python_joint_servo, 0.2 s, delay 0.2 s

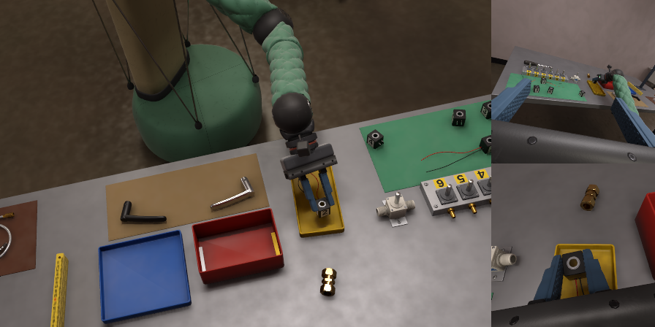R joints 45 -11 55 98 -30 -65 163, 819 -694 60, 54 -55 -64, -72 -70 0, 27. L joints 48 38 -36 101 -69 44 -38, 858 95 302, 29 -95 -7, -95 -30 12, 110. Torso joints 604. Camera 1074 -1352 1185, -33 50 -80, 90 42 -11
right.servo_j([0.782, -0.184, 0.956, 1.710, -0.523, -1.131, 2.837])
right.gripper.move(0.027)
left.servo_j([0.829, 0.659, -0.625, 1.758, -1.206, 0.776, -0.666])
left.gripper.move(0.110)
torso.move(0.604)

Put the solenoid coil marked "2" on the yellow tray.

right.servo_j([0.782, -0.183, 0.957, 1.707, -0.521, -1.129, 2.837])
right.gripper.move(0.000)
